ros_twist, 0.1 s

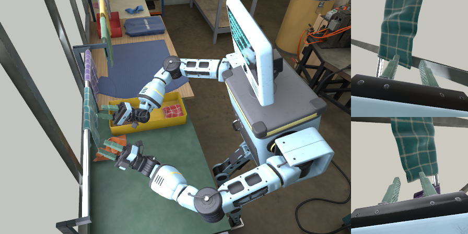R 712 -184 321, 81 22 55, -56 0 83, 45. L 710 1 308, 79 -29 53, 56 1 -83, 48. Base. Camera 564 574 1086, -16 -64 -75, -97 22 2

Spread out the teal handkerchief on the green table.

right_twist: {linear: {x: 0.021, y: -0.003, z: 0.037}, angular: {x: 0.00, y: 0.00, z: 0.00}}
right_gripper: {position: 0.045}
left_twist: {linear: {x: 0.029, y: 0.007, z: 0.042}, angular: {x: 0.00, y: 0.00, z: 0.00}}
left_gripper: {position: 0.048}
cmd_vel: {linear: {x: 0.000, y: 0.000}, angular: {z: 0.00}}
